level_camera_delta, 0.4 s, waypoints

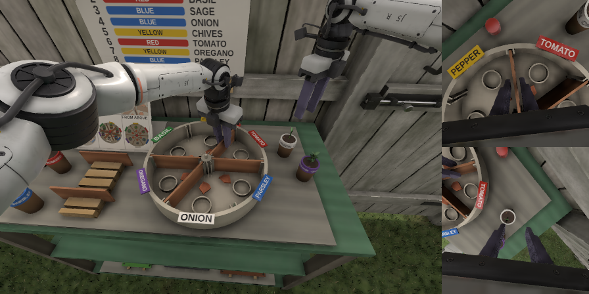R 261 324 468, 0 100 0, 82 0 57, 49. L 10 440 451, 10 98 14, 83 0 -56, 22. Base. Head -5 46. Camera 523, 0 72 69, 100 0 0

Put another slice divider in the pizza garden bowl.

R500500500 L469453485498509501500
